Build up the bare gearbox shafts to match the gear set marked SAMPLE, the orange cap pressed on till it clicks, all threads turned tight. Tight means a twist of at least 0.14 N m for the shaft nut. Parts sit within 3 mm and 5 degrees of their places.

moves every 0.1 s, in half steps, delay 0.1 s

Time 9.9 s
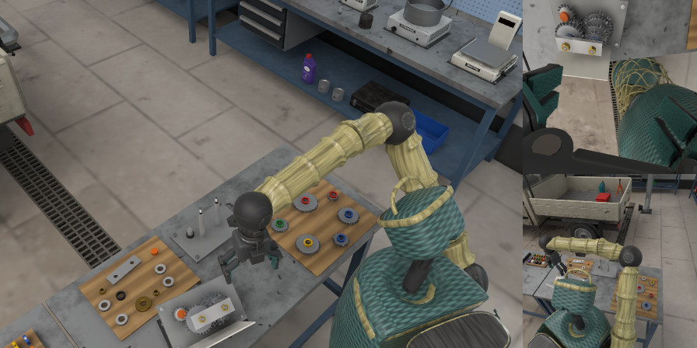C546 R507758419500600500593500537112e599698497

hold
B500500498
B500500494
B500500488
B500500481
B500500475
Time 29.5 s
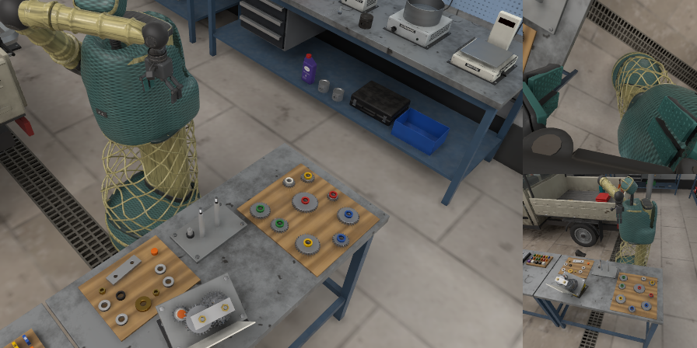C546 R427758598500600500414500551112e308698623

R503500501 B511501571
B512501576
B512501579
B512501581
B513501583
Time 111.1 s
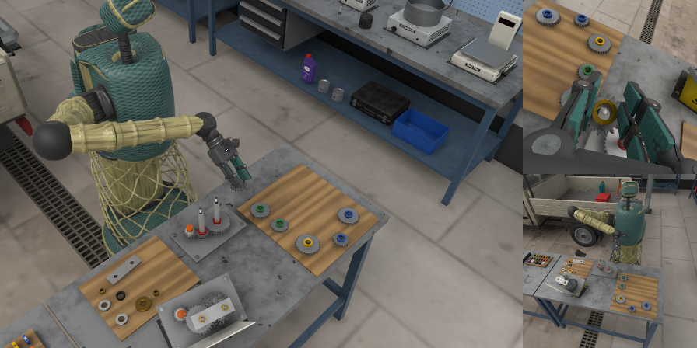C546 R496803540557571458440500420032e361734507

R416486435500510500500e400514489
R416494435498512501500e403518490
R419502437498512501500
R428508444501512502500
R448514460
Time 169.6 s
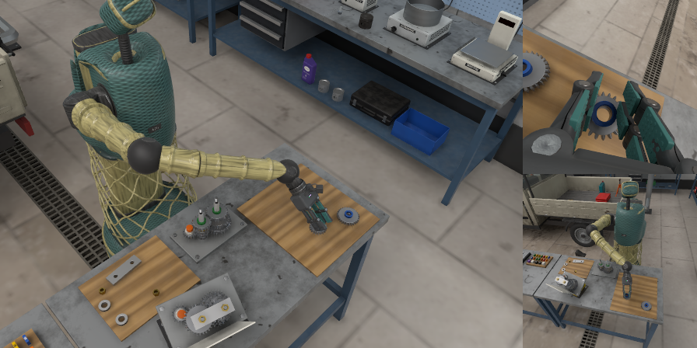C546 R570833520559570460444500417030e423761523

R402464509501510502500
R403464511501510502500
R403462511501510502500
R401462512501510502500e426456477
R400462510501508502500
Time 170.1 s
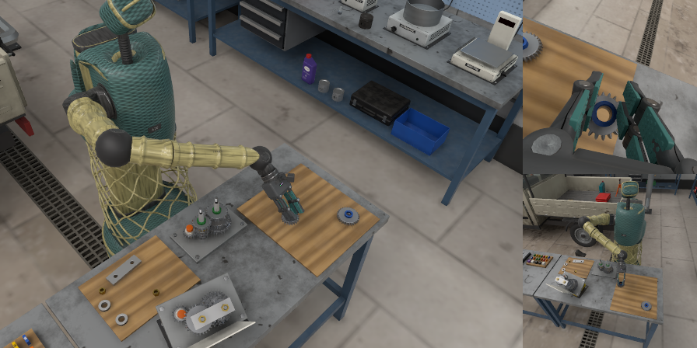C546 R543824523555570455437500422030e404747516

R400464510501508502500
R401462512501510502500
R402462513501510502500e424466487
R403462511501510502500
R400464510500510500500
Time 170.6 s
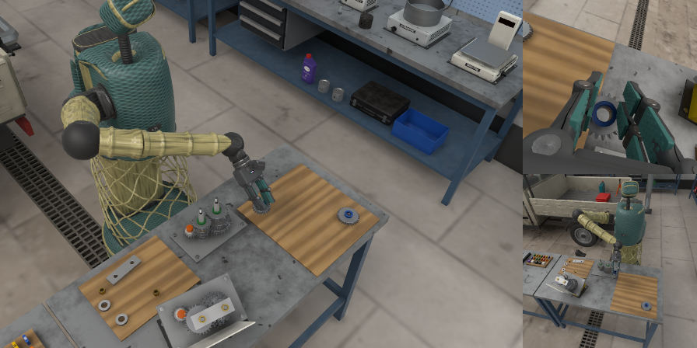C546 R517814526551571451431500427030e383736511

R400464510500510500500
R401464512501510502500e420474496
R403464511501510502500e420480496
R407470511501510502500e425480501
R416476510501510502500e433484503
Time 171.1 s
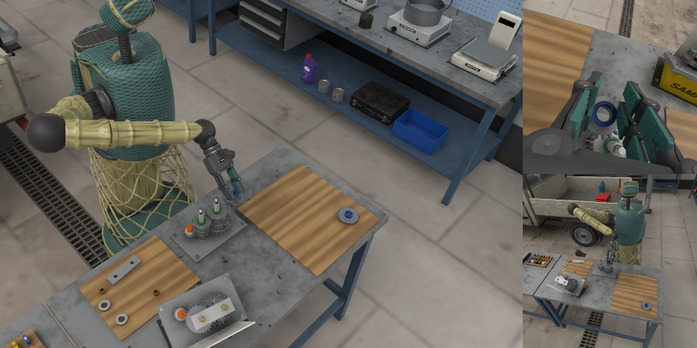C546 R493806528548570448426500433030e361729510

R438492507
R462504505
R483508503
hold
hold
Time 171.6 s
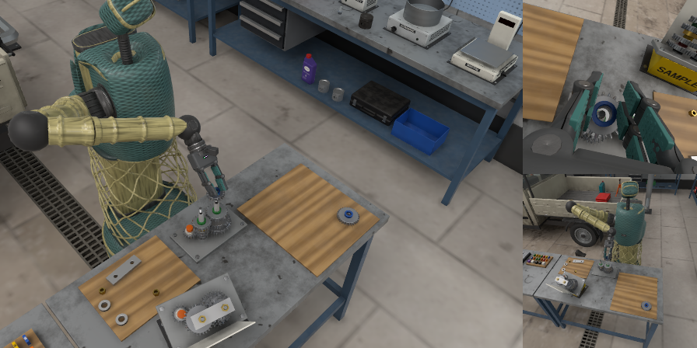C546 R478804530545571446423500436030e349727510

hold
R501500497500510500500
R502506495500520500500
R505520497500520500500
R504532500500516500500
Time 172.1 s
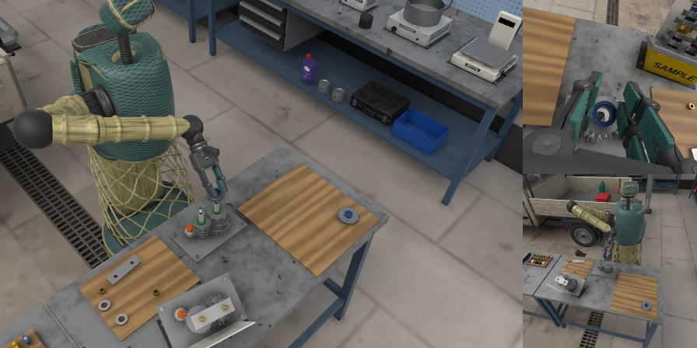C546 R478806529540571442418500443030e352726511

R501534497e527514494
R499530498e516518491
R498526501
R499524503
R499532503
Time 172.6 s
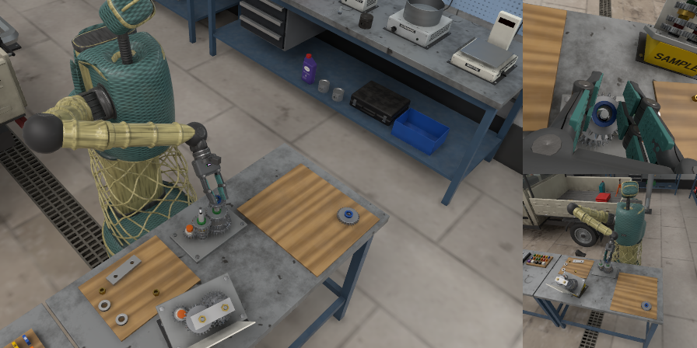C546 R479814528537571440415500448030e359729509

R501540502
R500536500
R500526500e513516495
R501514502e509512495
Re506506499
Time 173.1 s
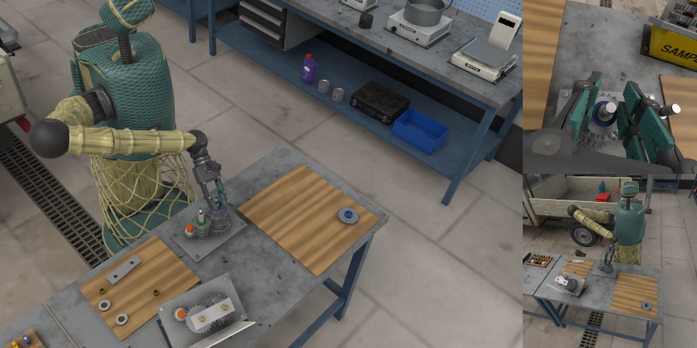C546 R479822529537571440415500448030e362732508

hold
hold
R501498502
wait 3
R500500500500500500515
hold
hold
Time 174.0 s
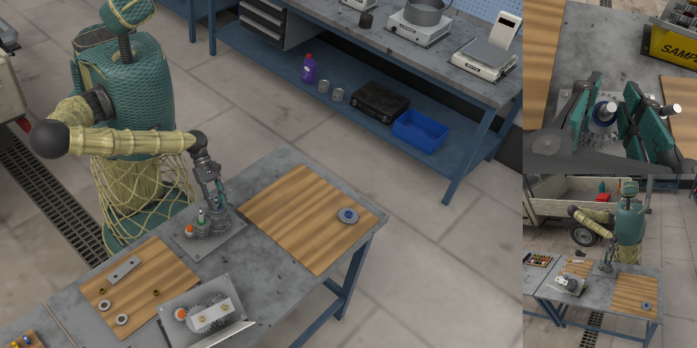C546 R479823529537571440415500448035e362733508

hold
R501494502
R503480501
R510462501500500500505
R528442505500498500500e504474516
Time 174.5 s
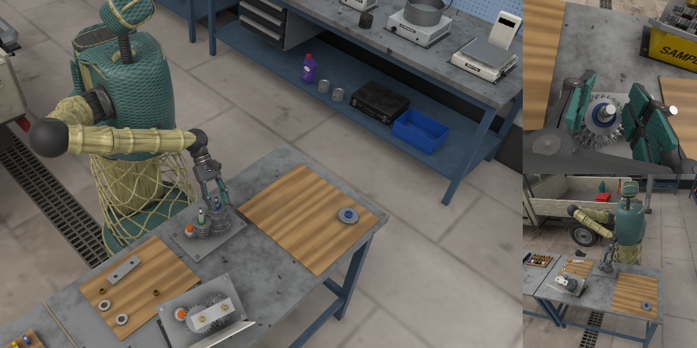C546 R479821529537571440415500448045e362732508

R553436509500494500500e520476519
R580446512498490501500e543484520
R596468513498486501500e563494518
R605492515500488500500e576504517
R607506516499488498500e585514517
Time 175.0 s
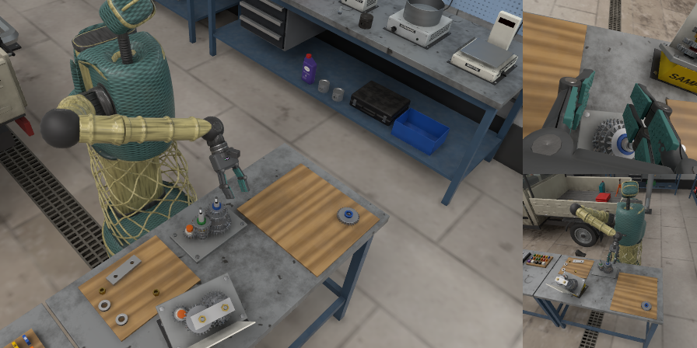C546 R495808531540571442419499442050e370727513

R606518517499488498500e584524515
R606522517499484498500e579528513
R605528515499482498500e576534513
R605528515499480498500e571536513
R605530515501480497500e570540514
